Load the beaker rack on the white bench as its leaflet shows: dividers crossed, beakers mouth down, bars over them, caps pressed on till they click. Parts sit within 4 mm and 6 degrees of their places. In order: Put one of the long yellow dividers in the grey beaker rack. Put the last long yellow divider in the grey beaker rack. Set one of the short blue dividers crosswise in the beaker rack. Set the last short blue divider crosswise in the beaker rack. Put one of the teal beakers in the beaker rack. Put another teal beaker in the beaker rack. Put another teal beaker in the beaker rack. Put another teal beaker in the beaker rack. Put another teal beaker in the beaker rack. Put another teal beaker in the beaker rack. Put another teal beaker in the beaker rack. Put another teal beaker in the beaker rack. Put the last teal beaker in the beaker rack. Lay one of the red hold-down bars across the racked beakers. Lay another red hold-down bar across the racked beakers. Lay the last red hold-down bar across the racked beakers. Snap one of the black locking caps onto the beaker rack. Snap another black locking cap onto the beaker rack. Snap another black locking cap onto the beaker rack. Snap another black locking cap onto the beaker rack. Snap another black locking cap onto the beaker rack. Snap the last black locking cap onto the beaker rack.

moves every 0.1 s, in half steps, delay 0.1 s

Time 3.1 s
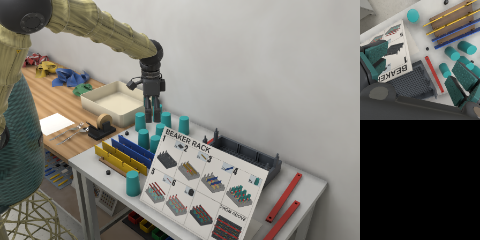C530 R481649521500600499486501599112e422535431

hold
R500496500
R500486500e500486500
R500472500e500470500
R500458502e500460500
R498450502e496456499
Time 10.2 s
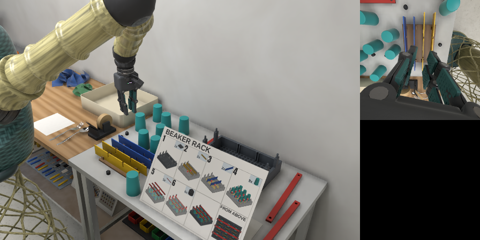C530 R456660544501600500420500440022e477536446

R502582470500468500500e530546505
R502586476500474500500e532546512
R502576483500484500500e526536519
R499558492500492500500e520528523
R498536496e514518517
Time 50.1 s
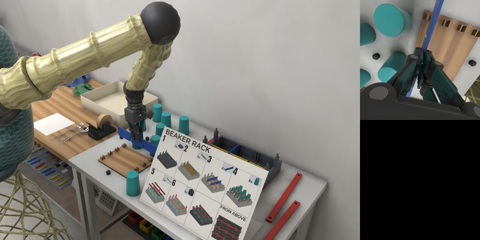C530 R462698564501600500433500426003e490555483

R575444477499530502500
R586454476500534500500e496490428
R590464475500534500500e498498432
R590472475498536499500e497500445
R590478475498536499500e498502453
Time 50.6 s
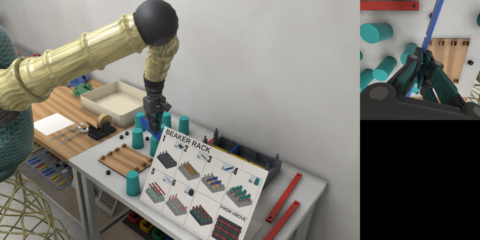C530 R486686557500600500413500450003e489552464

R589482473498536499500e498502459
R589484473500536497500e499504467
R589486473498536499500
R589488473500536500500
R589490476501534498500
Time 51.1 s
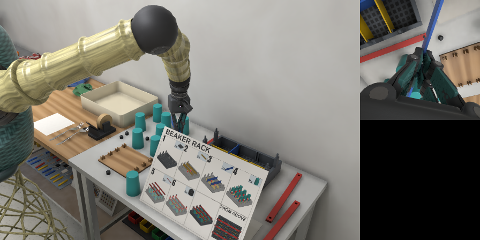C530 R510682549500600499401499483003e489554454

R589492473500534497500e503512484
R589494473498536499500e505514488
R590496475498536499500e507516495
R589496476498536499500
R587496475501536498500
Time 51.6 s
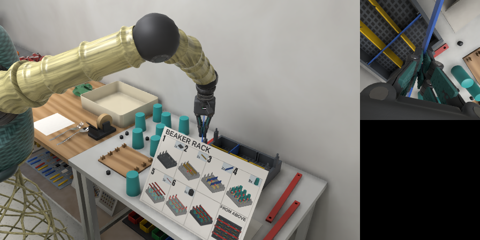C530 R535680542500600499401500517003e490558452

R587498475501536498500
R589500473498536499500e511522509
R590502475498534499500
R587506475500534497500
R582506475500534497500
